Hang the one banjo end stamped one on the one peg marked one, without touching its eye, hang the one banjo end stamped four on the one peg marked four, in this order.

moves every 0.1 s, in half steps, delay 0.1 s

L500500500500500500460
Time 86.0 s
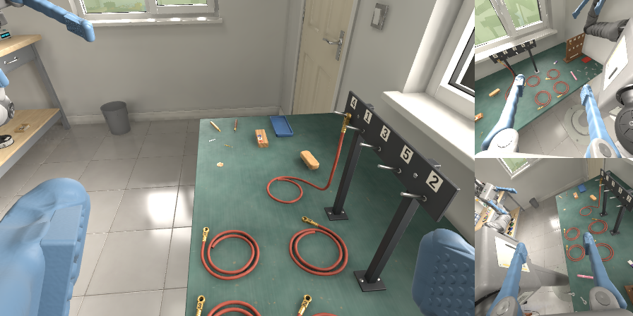C536 R507519268476553581595529509124e549562201 L437523351578549461446522419124e353565397

L512504505498498501460
L532512515493496504460
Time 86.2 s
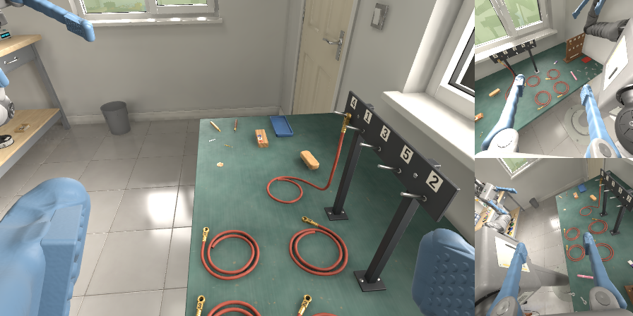C536 R507519268476553581595529509124e549562201 L437523351578549461446522419124e353565397

L560520530487494506500
L587528544482492509460
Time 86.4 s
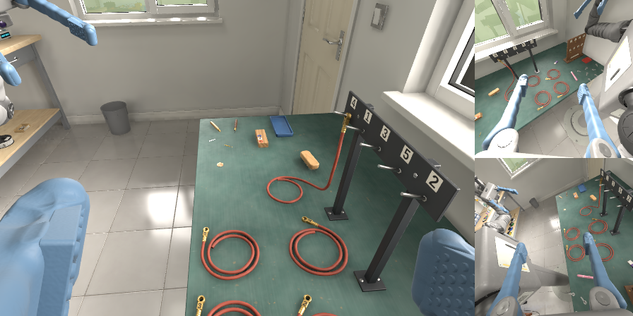C536 R507519268476553581595529509124e549562201 L440524352578549461446520418098e353565397

L605536552479488511460
L616542556475486513460
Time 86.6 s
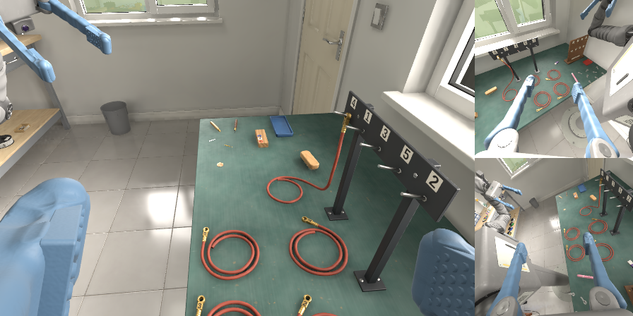C536 R507519268476553581595529509124e549562201 L449527356577549459448512416075e352562397

L619546559474484511460
L620548560471482510481
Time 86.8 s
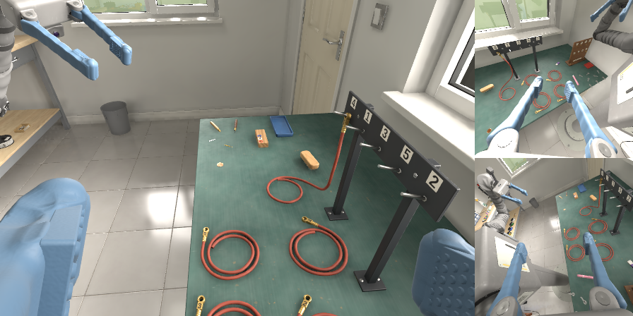C536 R507519268476553581595529509124e549562201 L458530361576549458450504413035e351558398

L618552561471480508500e510454515
L618554561470478506500e532480520
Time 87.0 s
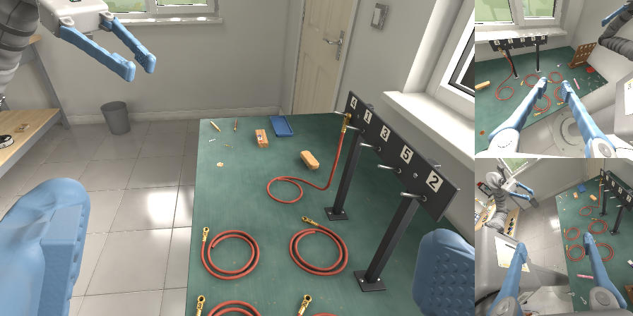C536 R507519268476553581595529509124e549562201 L468535366577548458454495411030e351553399

L616558562471476505500e558518522
L617560560471474505500
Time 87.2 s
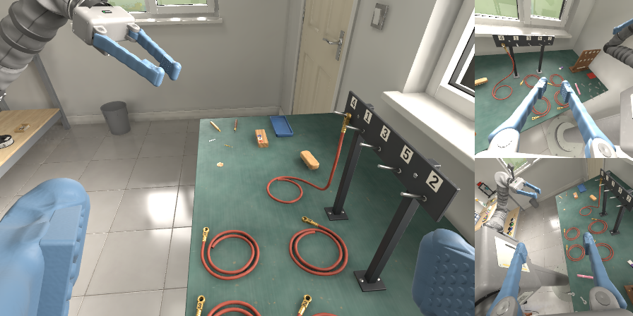C536 R507519268476553581595529509124e549562201 L475538370578547458459488410030e352552400

L616564558473474505500
L614568557476474505500
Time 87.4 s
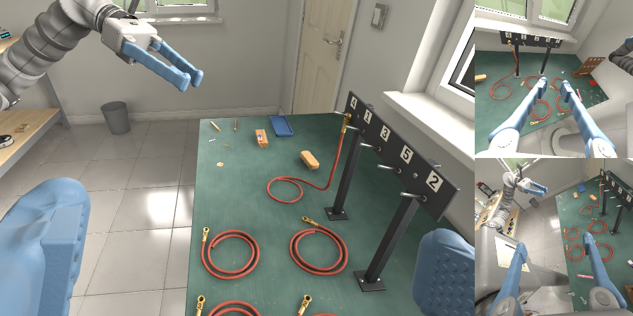C536 R507519268476553581595529509124e549562201 L486544376580544460466478408030e362558403

L612570558479476506500
L610572559482476509500
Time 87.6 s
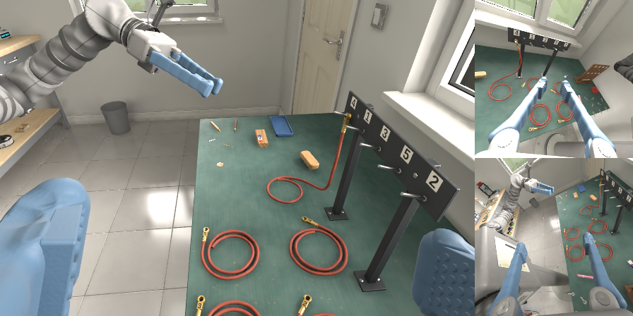C536 R507519268476553581595529509124e549562201 L495550381582543463473472408030e369563404

L611572560488476511500
L611572560493478513500
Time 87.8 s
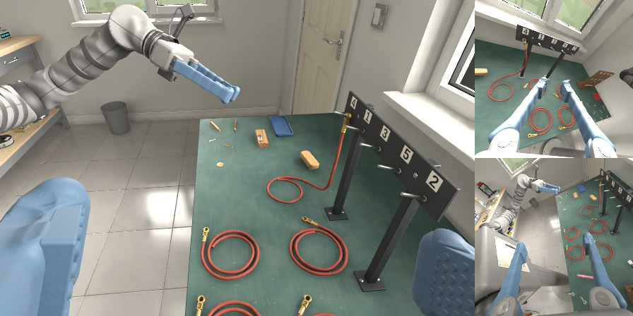C536 R507519268476553581595529509124e549562201 L504556386583544465479467408030e376566404

L611572560498480514500
L608572560502480517500
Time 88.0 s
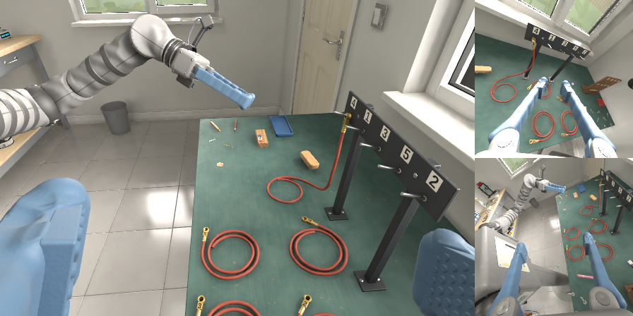C536 R507519268476553581595529509124e549562201 L511560389583545468484465408030e380568404

L609574561507482519500
L609572561510482520500
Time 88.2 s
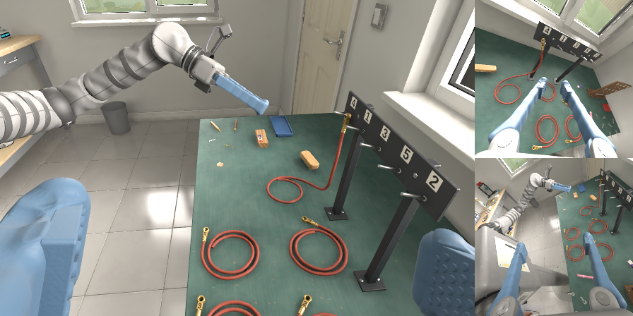C536 R507519268476553581595529509124e549562201 L522568396582551473492465407030e393569405

L609570557513484521500
L611562547513486518500
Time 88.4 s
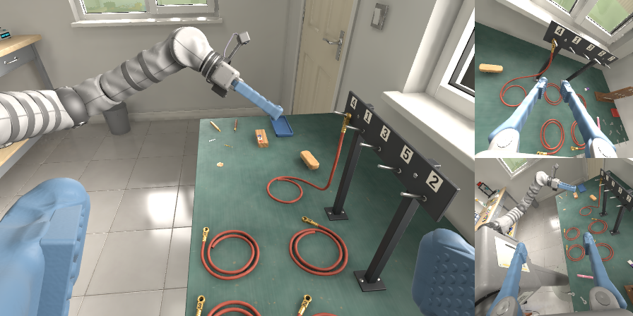C536 R507519268476553581595529509124e549562201 L531574400580556478497467406030e402568404

L612552531513488513500
L611540511510492511500
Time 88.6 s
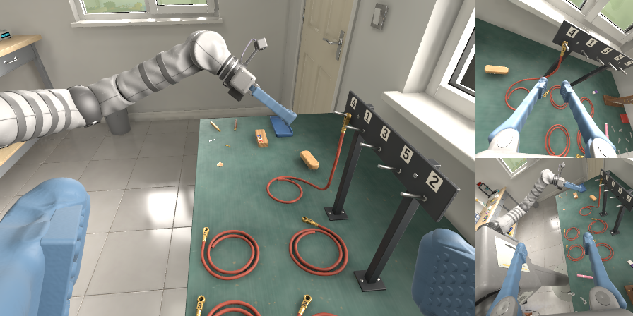C536 R507519268476553581595529509124e550562201 L537577403578560481501469405030e406568404

L599528497
L580516491
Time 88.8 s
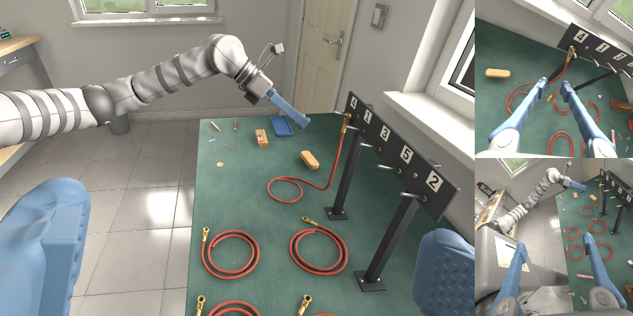C536 R507519268476553581595529509124e550562201 L546581404577562484503471404030e416567402

L554510491
L530502494502498499500
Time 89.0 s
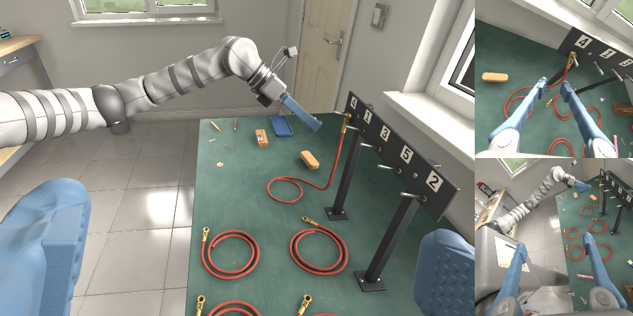C536 R507519268476553581595529509124e549562201 L553582403576563485504472404030e425566399

hold
hold
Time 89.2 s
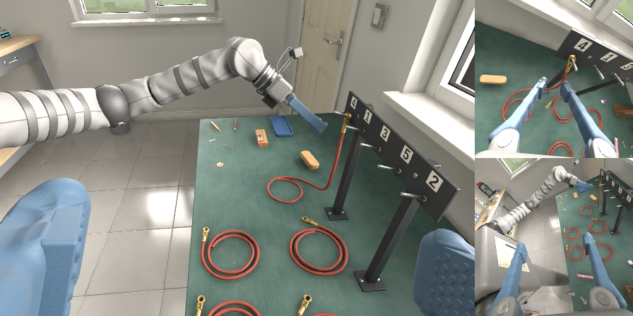C536 R507519268476553581595529509124e549562201 L555583403576563485504472404030e426566399

hold
L503500496
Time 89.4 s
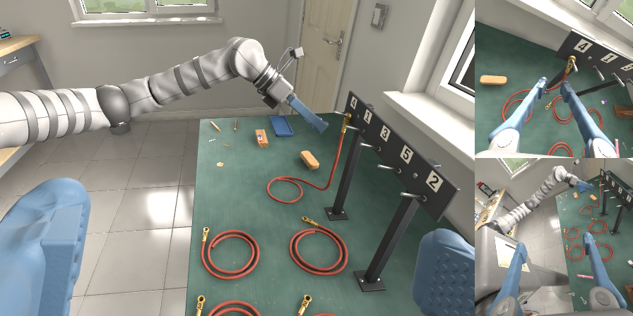C536 R507519268476553581595529509124e549562201 L555582403576563486505473404030e426566399

L511496486
L522492473498500501500
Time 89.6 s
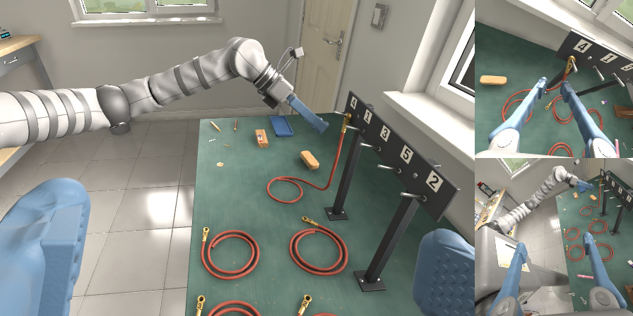C536 R507519268476553581595529509124e549562201 L555583403576563486505473404030e427566399

L537488461497500504500
L545488460e551492477
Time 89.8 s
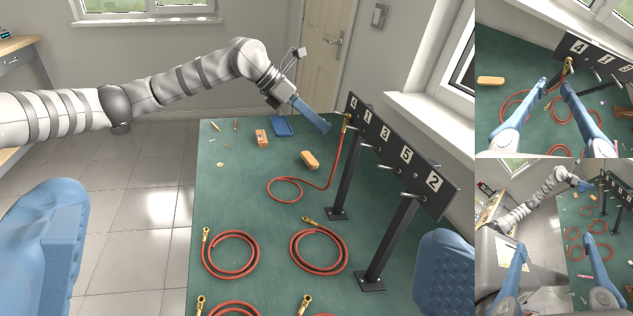C536 R507519268476553581595529509124e549562201 L557582400576563485505472404030e428565398

L547492469e551492477
L543502483498500501500
